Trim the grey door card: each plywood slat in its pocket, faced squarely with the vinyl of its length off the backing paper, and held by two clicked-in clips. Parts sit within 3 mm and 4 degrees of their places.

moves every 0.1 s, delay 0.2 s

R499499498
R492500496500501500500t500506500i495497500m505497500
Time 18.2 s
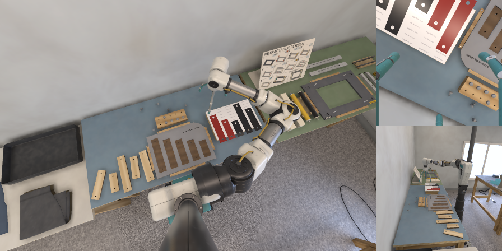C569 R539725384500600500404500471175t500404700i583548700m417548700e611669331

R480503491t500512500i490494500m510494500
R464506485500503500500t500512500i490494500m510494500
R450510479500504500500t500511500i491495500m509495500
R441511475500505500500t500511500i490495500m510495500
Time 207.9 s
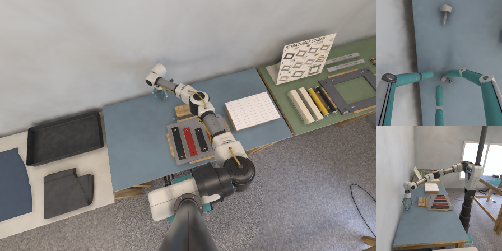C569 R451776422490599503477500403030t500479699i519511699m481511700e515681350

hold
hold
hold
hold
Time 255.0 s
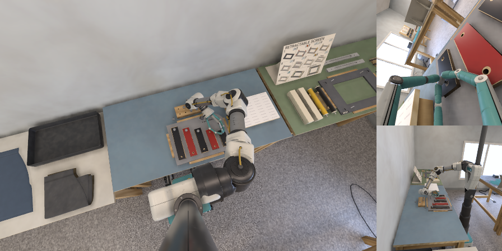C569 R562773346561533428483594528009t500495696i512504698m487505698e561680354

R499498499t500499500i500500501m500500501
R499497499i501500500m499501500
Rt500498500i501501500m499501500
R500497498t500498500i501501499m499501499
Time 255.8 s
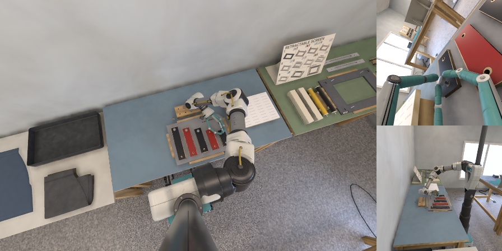C569 R562772346561535429481594530019t500489697i517507698m482507698e563678354

R503485496524500522500i500502501
R503489495526500524500t500497500e578458473
R502490495526499525500t500499501i500501500e578465464
R502491494527499525500t500499501e579472454
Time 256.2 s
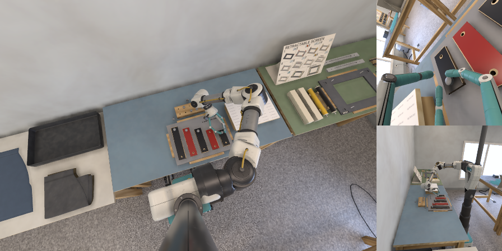C569 R563769346550564442462577552030t500479699i519510700m481511699e586663350

R502492494526499525500
R502493494523500522500
R501494495519500518500
R500496496512500512500
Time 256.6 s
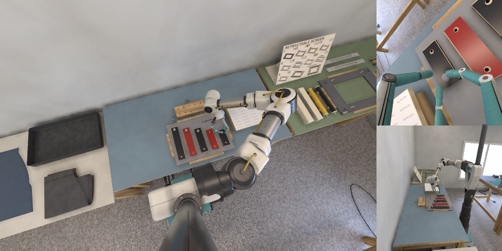C569 R562769347529589466444545570030t500478700i519511699m481510699e610655334

hold
hold
hold
hold
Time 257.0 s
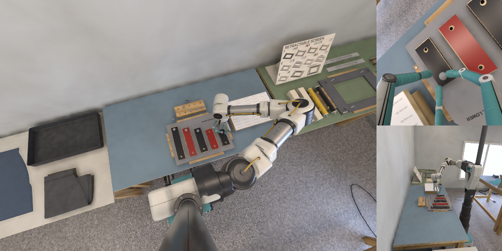C569 R561768347519595476440531574030t500478700i519511699m481510699e617655326

hold
hold
hold
R500499500
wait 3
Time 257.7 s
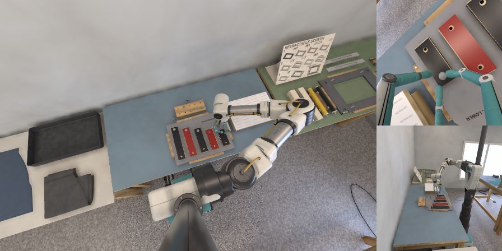C569 R561768347519595476440531574030t500478700i519511699m481510699e618655326

R500500498t500503500i498499500m502499500
R500502498t500505500i496498500m504498500
R499503498t500505500m504498500
R499504499t500505500i496498500m504498500
R499504499t500505500i496497500m504498500
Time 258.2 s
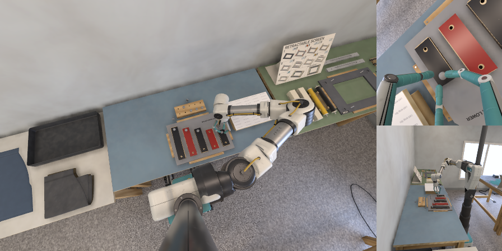C569 R562769347519595476440531574023t500483700i516509699m485509699e618655326

R499504498t500505500i496497500m504498500
R499503498t500505500i496497500m504498500e501506498
R499504498t500505500i496498500m504498500e503508496
R499508499t500505500i496498500m504498500e501509498
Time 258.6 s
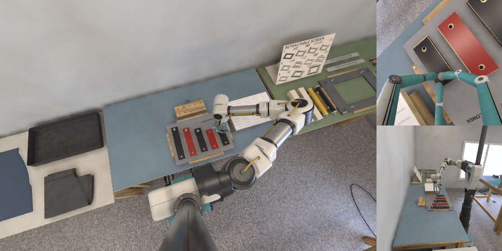C569 R562771347519595476440531574011t500489700i511506699m489506699e617656326

R500512498t500505500i496498500m504498500e498508501
R500515499t500505500i496498500m504498500e497505503
R501518497
R503518496m504501501
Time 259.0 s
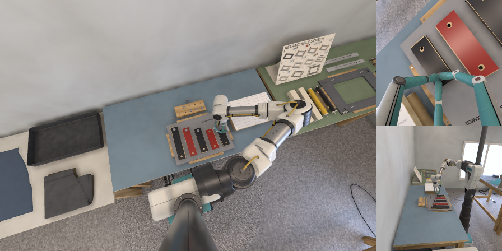C569 R561773348519595476440531574003t500494700i509501698m492502699e617658327

hold
R504517495m505503501
hold
Ri500507502m501505501
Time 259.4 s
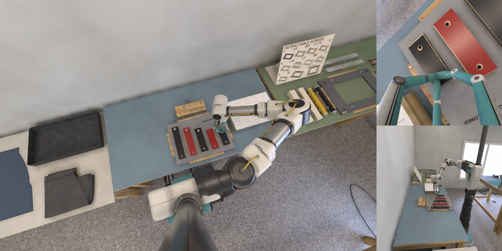C568 R562773350520595476440531574004t500492700i509498698m492499698e618658329

R504517494500500500500t500512495i488500497m512499496
Rt500522490i476493490m525492489
R504516495t500530486i467487484m534486483
hold
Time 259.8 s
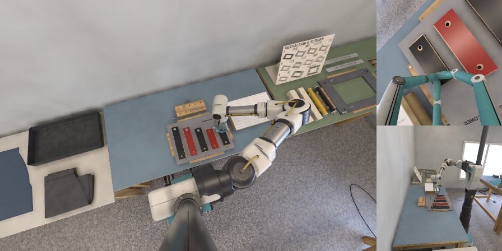C568 R562773350520595477440531574004t500493699i509498697m492499697e618658329

R505512495t500524490i472489488m529489487
R504505495t500507496i488499496m512498496
R502496498499497501500t500490501i506509503m494508503
R498487501498490503500t500483502i512513504m487512504
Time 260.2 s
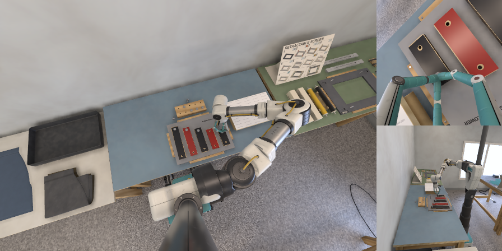C568 R562773349520595477440530574000t500496697i506498696m494499696e618658328

R488482511497480506500i512512504
R476484524497471509500i511509503
R467490535497466510500i503502500
R462495541497463511500e471496529
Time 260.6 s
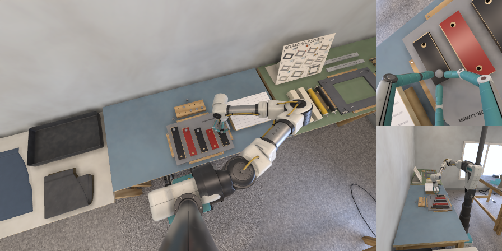C569 R558770351518596477426529561029t500479699i518511700m482511699e615657328

R461497543496462511500i499499500
R461498544496462512500
R461499544496462512500
R461499544497462512500
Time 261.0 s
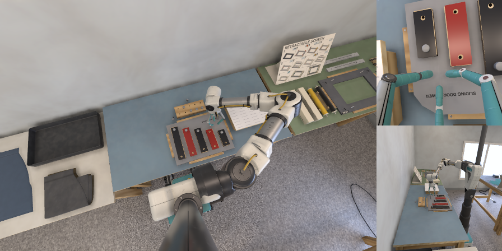C569 R546769366515597480404519522030t500479699i519511700m481511699e605656338

R461499544498461512500e464502524
R461498544498461511500
R462498544499461511500
R461498544500461510500
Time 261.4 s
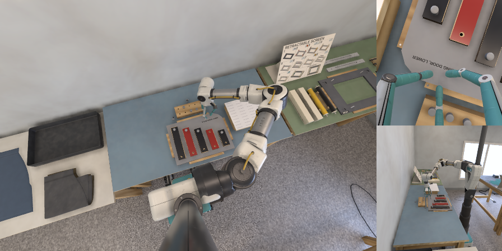C569 R532769383510598482404505473030t500479699i518511700m481511699e593657346

R462499543500461510500
R461498543501460510500e457507518
R461499543501460510500
R461498544501460510500
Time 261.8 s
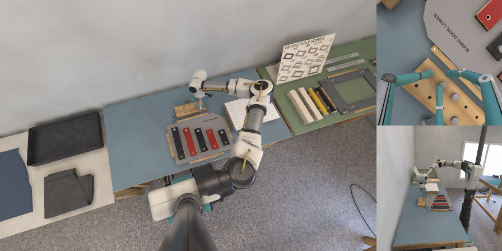C569 R521769396506599484422495438030t500479699i518511700m481511699e580659353

R462499544501461510500
R462499544501461509500
R466502538501464509500
R473507529502468508500e456514505
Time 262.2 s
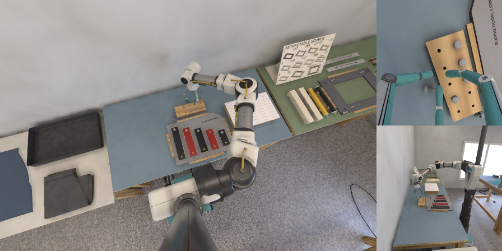C569 R508769411502599486457488410030t500479699i518511700m481511699e564663357

R483510518502476506500e469513502
hold
hold
hold
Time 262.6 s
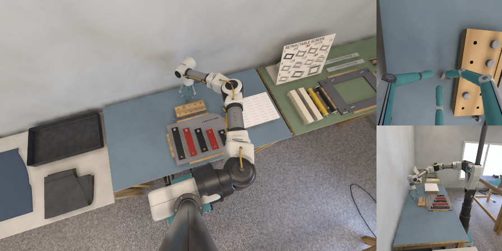C569 R501772420498599487487487402030t500479699i518511700m481511699e553667358

hold
hold
R499505495
R499511492500501500500
